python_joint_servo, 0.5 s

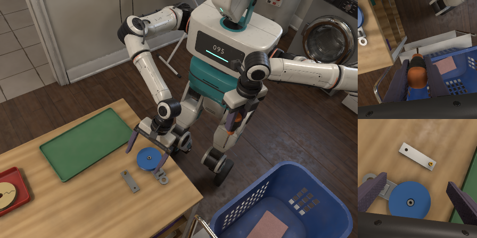R joints 107 4 -118 81 -94 69 74, 568 -21 75, 38 -13 -91, 5 -99 16, 120. L joints 143 45 -116 114 -52 91 125, 360 201 274, 0 1 -100, -91 42 0, 29. Torso joints 335. Base. Camera 945 313 999, -53 -29 -79, -58 81 9
right.servo_j([1.859, 0.061, -2.057, 1.413, -1.634, 1.196, 1.287])
right.gripper.move(0.120)
left.servo_j([2.504, 0.793, -2.028, 1.982, -0.912, 1.583, 2.179])
left.gripper.move(0.029)
torso.move(0.335)
base.move(0.000, 0.000, 0.000)

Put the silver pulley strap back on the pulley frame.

right.servo_j([1.864, -0.079, -2.199, 1.466, -2.014, 1.232, 1.983])
left.gripper.move(0.000)
